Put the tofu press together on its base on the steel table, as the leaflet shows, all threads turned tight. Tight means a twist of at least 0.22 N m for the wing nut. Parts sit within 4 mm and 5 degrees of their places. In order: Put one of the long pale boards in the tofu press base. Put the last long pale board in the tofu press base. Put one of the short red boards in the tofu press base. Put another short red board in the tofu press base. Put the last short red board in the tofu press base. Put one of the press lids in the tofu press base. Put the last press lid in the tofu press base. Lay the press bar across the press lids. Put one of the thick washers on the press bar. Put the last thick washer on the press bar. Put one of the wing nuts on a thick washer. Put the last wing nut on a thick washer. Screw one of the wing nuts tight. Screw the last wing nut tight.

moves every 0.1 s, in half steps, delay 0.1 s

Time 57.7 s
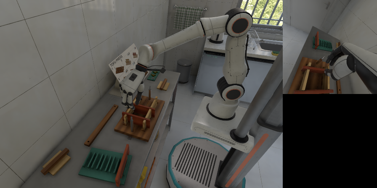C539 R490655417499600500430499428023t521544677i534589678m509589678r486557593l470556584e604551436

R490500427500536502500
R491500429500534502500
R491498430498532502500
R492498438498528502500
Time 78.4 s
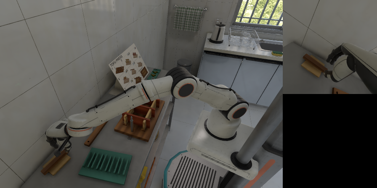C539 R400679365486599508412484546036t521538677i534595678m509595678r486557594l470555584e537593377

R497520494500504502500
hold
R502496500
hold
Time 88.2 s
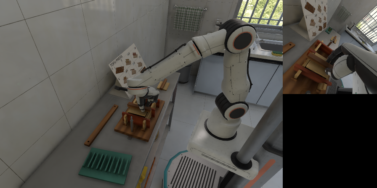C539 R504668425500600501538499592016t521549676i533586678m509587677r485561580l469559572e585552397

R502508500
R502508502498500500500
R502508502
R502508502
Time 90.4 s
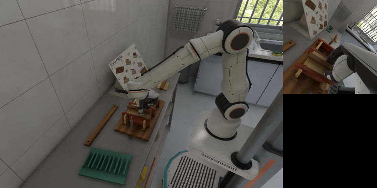C539 R504672425500600500538500592035t521537676i533594678m509593678r486557591l469555583e584553397

Rt501519496i499491498m500492497r500500496
R502492502t500498501i500502501m500501501r500500499l501500500
R502474502t499491502r500500503l500500503
R503450504t499487502i501508501m500507502r500500503
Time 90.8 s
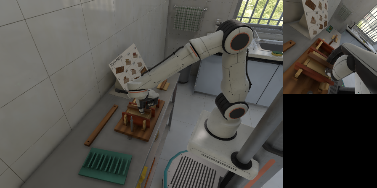C539 R504672425500600500538500592020t522548675i533589677m509590676r486557590l470556582e584553397

R506432511500496500500t500494501i500504500m500504500r500500503l500500502
R513428526500488500500t500498500i500501500m500502500r500500501
R523446547500478500500
R530472563500472500500t500501500
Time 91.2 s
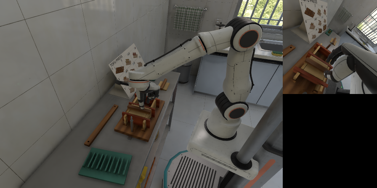C539 R505659428499600500534500594038t521537677i534596678m509596678r486557594l469556585e592551397

R535490575500468500500
R538496580502464500500
R538500582502464500500
R538500582502464500500
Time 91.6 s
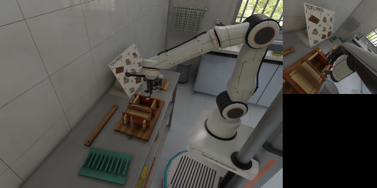C539 R512655443500600499510501599036t521538677i534595678m509596678r486557594l469556585e607549399

R538500582502462502500
R540500582502464502500
R540500580504464501500
R538500582502464502500
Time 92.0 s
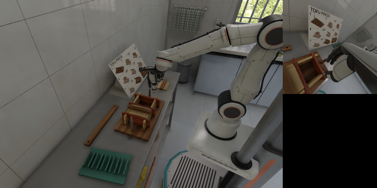C539 R519655461500600498483502598036t521538677i534595678m509596678r486557594l469556585e617549395

R535500577502466502500
R534500573502468502500
R531498565504472501500
R527498558504476501500
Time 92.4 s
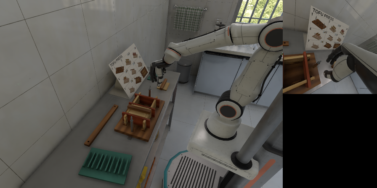C539 R527656478501600498457502590036t521538677i534595678m509596678r486557594l469556585e618549392

R525500554502478502500
R524500552502478502500
R524498550502478502500
R523500548500478502500
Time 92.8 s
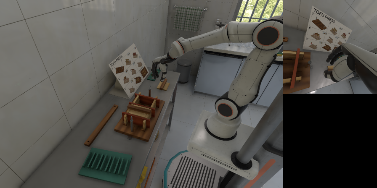C539 R532655490501600499441501581036t521538677i534595678m509596678r486557594l469556585e615549394

R524500552500478502500
R525500554502476500500
R525498556502474502500
R528500564502472502500
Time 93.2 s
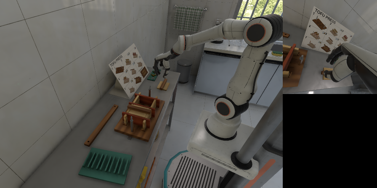C539 R536656501501600499428501569036t521538677i534595678m509596678r486557594l469556585e610549400

R534504573500468500500
R535518575500466500500
R531538569500468500500
R523556548502478500500
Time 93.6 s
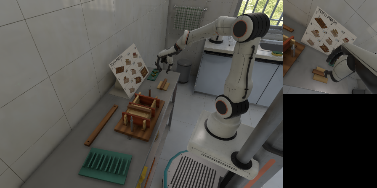C539 R543657516500600500413500550036t521538677i534595678m509596678r486557594l469556585e605551416

R516568532502486502500
R509572513
R505572503502498500500
R502564498
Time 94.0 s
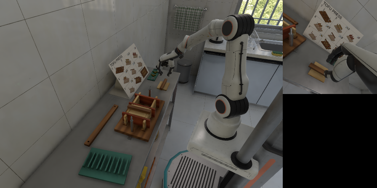C539 R546671525500600500408500539036t521538677i534595678m509596678r486557594l469556585e603555430

R502550498
R501530496
R501510496
hold
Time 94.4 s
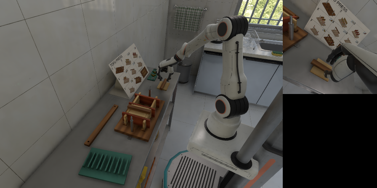C539 R547682525500600500408500539036t521538677i534595678m509596678r486557594l469556585e601558436

R500498498500500500500
hold
hold
hold
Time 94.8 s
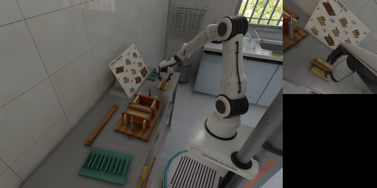C539 R546683524500600500408500539036t521538677i534595678m509596678r486557594l469556585e601558436

hold
R499498496
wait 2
R502500498
R500510498
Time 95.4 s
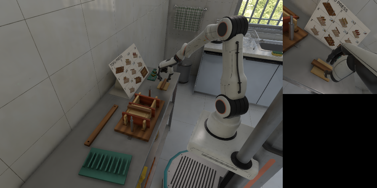C539 R546683524500600500408500539036t521538677i534595678m509596678r486557594l469556585e601558436

R496522499
R496532499500502500500
R500534498
R502530498
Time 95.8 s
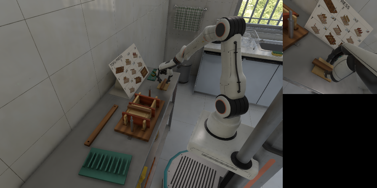C539 R546688524500600500408501540036t521538677i534595678m509596678r486557594l469556585e600559438

R500522498
hold
R500500500
R502498500
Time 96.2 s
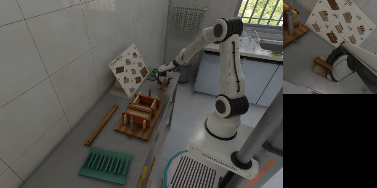C539 R546692524500600500408500540036t521538677i534595678m509596678r486557594l469556585e599560441

Rt500504500i500496500m500497500
Rt500509500i500490500m500491500
Rt500512500i500488500m500487500
Rt501508498i499495498m500496498r500500499l501500499
Rt502519494i498491497m500492496r500500496l501500496
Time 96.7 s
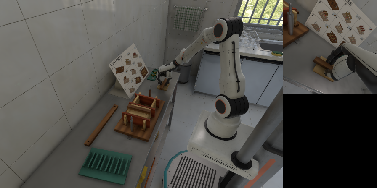C539 R546692524500600500408500540020t521545677i534586679m509587678r486557594l469556585e599560441

Rt503527490i498488495m499490494
Rt503529489i498484494m499487494r500500496l501501496
Rt503530489i498483494m499486494r500500496l501501496
Rt503530488m499485494r500501496
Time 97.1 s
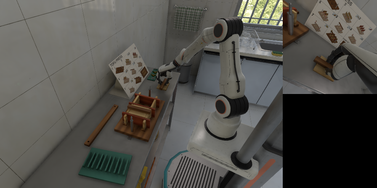C539 R546692524500600500408500540016t522549676i534586678m509586677r486557590l470556581e599561441

Rt503531488r500501496l500501497
Rr500501496l500501497
hold
Ri497483494r500501496l500501497
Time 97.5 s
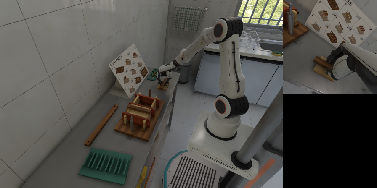C539 R546692524500600500408500540016t521549676i534586678m508586677r486558584l470558577e599561441

hold
hold
R500476498r499502498l500501498
R500452498
